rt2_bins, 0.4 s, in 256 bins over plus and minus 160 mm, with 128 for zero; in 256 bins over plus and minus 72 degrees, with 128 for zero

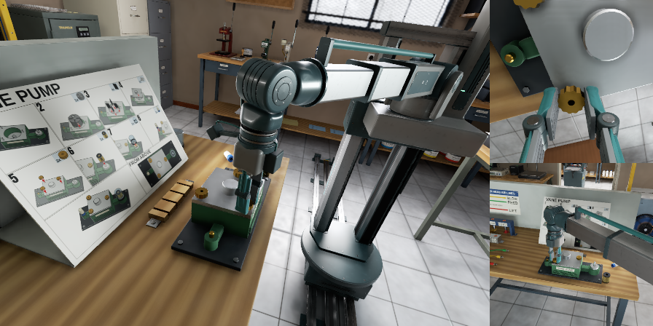R 703 -451 97, 0 0 -100, -96 28 0, 25. Base. Camera 1087 -390 411, -85 -17 -51, -26 96 12

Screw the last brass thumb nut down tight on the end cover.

0 128 128 128 128 128 46 255 128 128 128
